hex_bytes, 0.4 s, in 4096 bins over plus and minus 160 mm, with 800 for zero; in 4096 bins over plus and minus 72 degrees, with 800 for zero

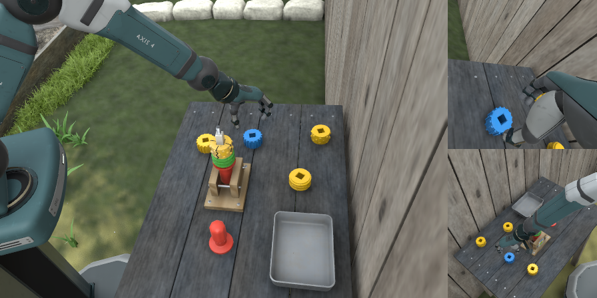R -9 658 734, 1 100 0, 89 -1 45, 61, tips 15 9 124, 21 85 125, 4 85 126. Camera 1533, -9 72 69, 99 12 0

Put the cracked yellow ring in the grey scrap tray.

5A253236B80980388F588800800800800800800800800800
